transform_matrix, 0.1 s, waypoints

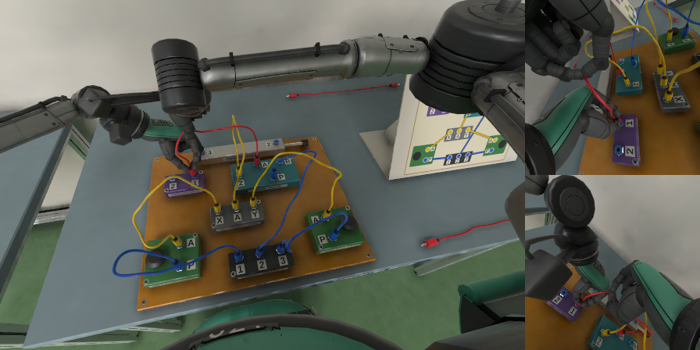R 486 59 988, 10 1 -100, 99 14 10, 0, tips 17 39 107, 19 52 108, 6 45 63, -10 43 56, -22 42 51. L 482 83 884, -21 -10 -97, -41 91 -1, 5, tips 15 -36 124, 24 -54 125, 6 -58 126, -10 -40 66, -22 -39 59. Base. Head -11 49. Camera 116 -15 1316, 57 -13 -81, -20 -98 2
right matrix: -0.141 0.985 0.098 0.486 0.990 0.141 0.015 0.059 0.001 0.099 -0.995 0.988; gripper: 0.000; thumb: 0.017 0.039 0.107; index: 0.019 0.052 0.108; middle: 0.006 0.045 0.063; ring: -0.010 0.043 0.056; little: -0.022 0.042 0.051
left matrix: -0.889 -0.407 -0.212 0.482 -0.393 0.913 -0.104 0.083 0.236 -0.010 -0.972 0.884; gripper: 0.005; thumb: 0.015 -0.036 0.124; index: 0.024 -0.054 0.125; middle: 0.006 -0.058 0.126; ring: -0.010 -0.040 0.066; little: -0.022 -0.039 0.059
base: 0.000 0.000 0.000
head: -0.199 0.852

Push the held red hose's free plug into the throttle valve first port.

right thumb: 0.018 0.047 0.103; index: 0.020 0.045 0.104; ring: -0.011 0.042 0.056; little: -0.021 0.041 0.052
left matrix: -0.889 -0.407 -0.211 0.482 -0.393 0.913 -0.104 0.083 0.236 -0.010 -0.972 0.883; gripper: 0.000; thumb: 0.016 -0.050 0.120; index: 0.023 -0.050 0.123; middle: 0.006 -0.050 0.123; ring: -0.010 -0.040 0.063; little: -0.020 -0.039 0.056
base: 0.000 0.000 -0.001
